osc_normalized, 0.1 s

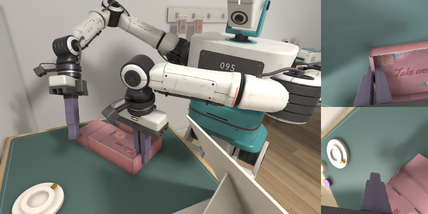R 536 -282 61, 32 40 -86, -78 -41 -48, 0. L 453 -86 32, -9 0 -100, 7 -100 0, 5. Base. Camera 779 184 433, -72 -49 -49, -59 80 6

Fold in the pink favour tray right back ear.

[-0.021, -0.032, -0.032, -0.007, -0.014, 0.022, 1.00, 0.000, 0.000, 0.000, 0.000, 0.000, 0.000, 1.00, 0.000, 0.000, 0.000]
